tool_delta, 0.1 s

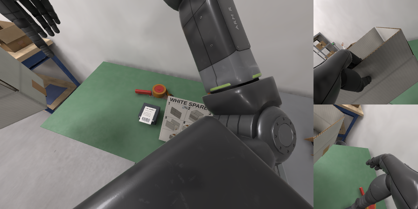R -277 134 277, 0 100 0, -55 0 83, 96, tips 15 -12 123, 21 106 124, 4 106 125, -13 107 122, -28 104 102. L -534 205 128, -12 91 39, 40 41 -82, 0, tips 15 -41 123, 20 -55 124, 4 -53 125, -12 -51 119, -27 -60 108. Base. Head -34 57. Camera 675, 0 84 55, 100 0 0

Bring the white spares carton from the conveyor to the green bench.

R500500500 L531531539501507520500t498473487i499522488m500506497r501504498l500500500 B500500500
